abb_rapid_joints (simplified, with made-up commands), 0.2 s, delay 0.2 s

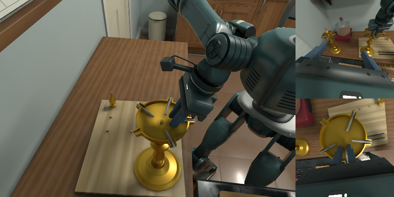R joints 134 15 -112 87 -68 92 103, 484 -81 278, 26 -24 -93, -65 -76 2, 16. L joints 80 63 -16 131 -93 87 13, 385 218 419, 82 -44 -37, -56 -74 -37, 110. Torso joints 318. Base. Camera 740 126 667, -45 -55 -70, -79 62 1
T_ROB_R: MoveAbsJ [133.5,14.7,-111.6,86.5,-67.9,91.7,102.6], v10, fine, tool0;
T_ROB_R: g_MoveTo 16.3;
T_ROB_L: MoveAbsJ [79.6,63.0,-16.2,131.2,-92.6,87.4,13.0], v10, fine, tool0;
T_ROB_L: g_MoveTo 110.0;
Set_torso [318.4];
Set_base [0.0,0.0,0.0];

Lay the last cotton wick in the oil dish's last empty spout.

T_ROB_R: MoveAbsJ [134.2,14.5,-111.1,85.1,-67.3,93.0,101.5], v30, fine, tool0;
T_ROB_R: g_MoveTo 36.3;
Set_base [-0.2,0.1,0.0];
